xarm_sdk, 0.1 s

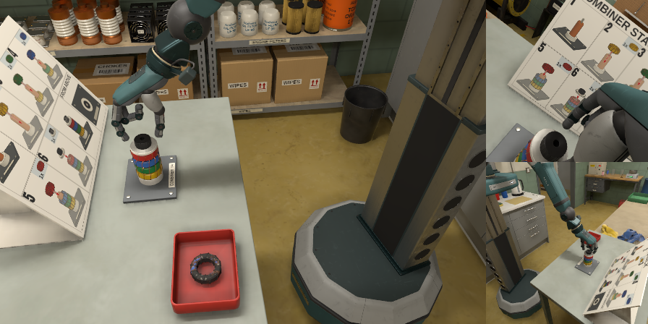R 725 -22 128, 4 14 -99, 97 -25 0, 32, tips 11 14 124, 16 78 126, 7 44 66. Camera 746 594 614, -26 -67 -69, -93 36 0
arm.set_servo_cartesian([724.5, -22.3, 128.1, 179.7, -8.1, 75.7])
arm.set_gripper_position(282)
arm.move_thumb(11.3, 14.1, 124.4)
arm.move_index(16.1, 78.0, 125.8)
arm.move_middle(6.7, 43.9, 65.7)

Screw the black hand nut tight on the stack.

arm.set_servo_cartesian([712.6, -25.9, 151.1, 175.2, -9.7, 74.9])
arm.set_gripper_position(610)
arm.move_thumb(14.3, -10.9, 123.4)
arm.move_index(15.1, 106.0, 123.8)
arm.move_middle(6.7, 43.9, 71.7)
